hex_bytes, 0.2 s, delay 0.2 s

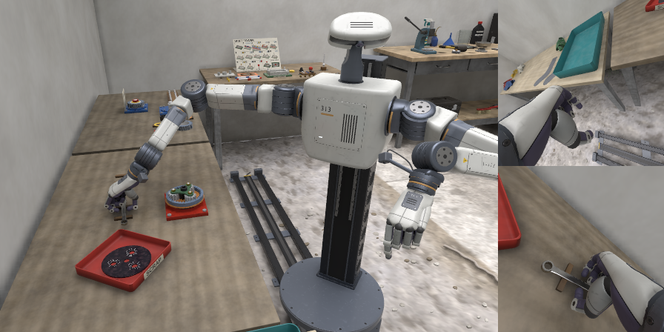R -437 699 1089, -2 100 1, -97 -1 -22, 13, tips 17 27 107, 18 66 108, 6 44 74, -10 40 65, -22 39 59. L 331 543 693, 0 100 0, 66 0 76, 32, tips 15 -14 124, 15 -79 126, 6 -43 74, -9 -40 66, -21 -39 60. Base. Camera 705, 0 44 90, 100 1 0

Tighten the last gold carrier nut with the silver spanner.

8007F47A3800800800DD9800800800800800800800800800800800800800800800800800800800800800AA6800800800800800800800800800800800800800800800800800800
